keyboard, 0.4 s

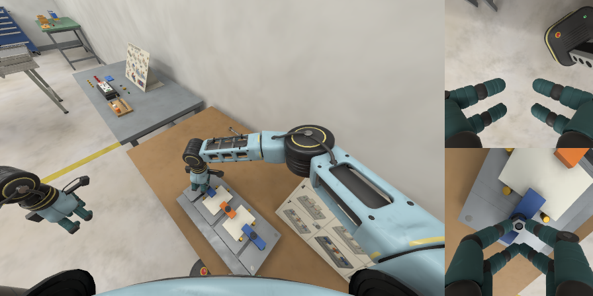R -84 585 288, 0 100 -1, -18 -1 -98, 11, tips 19 -13 130, 19 14 130, -19 6 127, -19 -5 127. L -448 507 142, -1 100 0, 82 1 -58, 29, tips 19 23 109, 19 -23 109, -19 -23 109, -19 23 109. Base. Head 0 50. Camera 668, 0 76 64, 100 0 0

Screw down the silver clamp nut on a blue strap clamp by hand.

R> d12 w9 e47 x11
